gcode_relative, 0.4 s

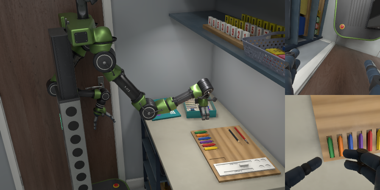R 633 -309 965, 4 -9 -99, -26 -96 8, 38, tips 0 -28 130, 12 27 131, -12 28 131. L 128 221 768, 21 0 -98, -98 0 -21, 126, tips 0 75 145, 12 -74 147, -12 -74 147. Base. Camera -239 -1712 1857, 30 86 -41, 94 -35 -4

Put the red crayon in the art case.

T1 G91 G1 X-26.9 Y-90.1 Z-18.0 A-2.7 B0.4 C1.8 S21.5
T1 M100 (thumb) 0.0 3.7 0.1
T1 M100 (index) 0.0 -4.3 0.2
T1 M100 (middle) 0.0 -3.8 0.1
T2 G91 G1 X0.1 Y-0.3 Z0.1
